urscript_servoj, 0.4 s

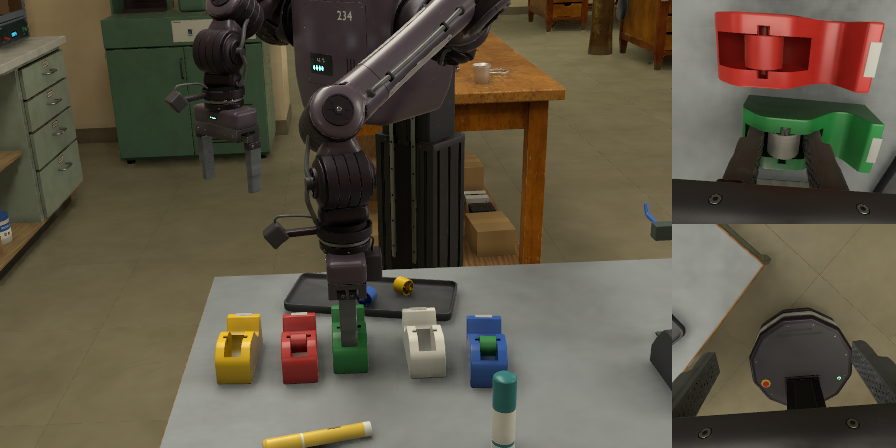R joints 136 -5 -128 97 -42 40 -166, 440 51 149, 0 0 -100, 0 -100 0, 110. L joints -63 138 30 72 -55 31 75, 559 431 43, 0 0 -100, -70 -72 0, 32. Torso joints 678. Camera 1232 1104 554, -65 -67 -35, -70 71 -4
servoj([2.3742, -0.0817, -2.2359, 1.6991, -0.7378, 0.7062, -2.9020]) # right
rq_move(0) # right
servoj([-1.0971, 2.4058, 0.5150, 1.2540, -0.9623, 0.5362, 1.3003]) # left
rq_move(182) # left
set_torso([0.678])

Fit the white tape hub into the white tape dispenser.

servoj([-1.0962, 2.4063, 0.5148, 1.2537, -0.9634, 0.5386, 1.2995]) # left
rq_move(223) # left
